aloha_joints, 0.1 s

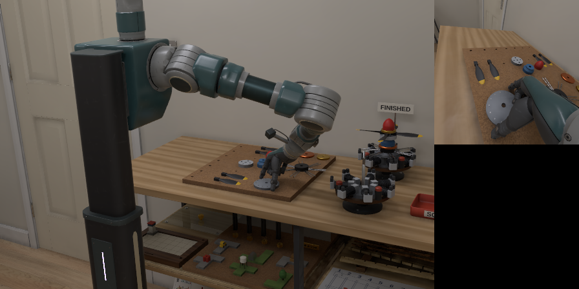R joints 39 70 -73 99 113 -37 -36, 411 -215 28, -27 27 -92, 72 70 -1, 68, tips 15 -10 124, 15 103 124, 6 43 74, -10 40 66, -21 39 59. Torso joints 777. Base. Camera -1105 -952 695, 82 49 -30, 50 -86 -5
[0.689, 1.229, -1.276, 1.731, 1.972, -0.638, -0.628, 0.71, 0.015, -0.010, 0.124, 0.015, 0.103, 0.124, 0.006, 0.043, 0.074, -0.010, 0.040, 0.066, -0.021, 0.039, 0.059, 0.777, 0.000, 0.000, 0.000]

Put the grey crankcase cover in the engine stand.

[0.687, 1.226, -1.276, 1.728, 1.971, -0.636, -0.629, 0.64, 0.015, -0.003, 0.125, 0.015, 0.098, 0.125, 0.006, 0.043, 0.073, -0.010, 0.040, 0.066, -0.022, 0.039, 0.059, 0.777, 0.000, 0.000, 0.000]
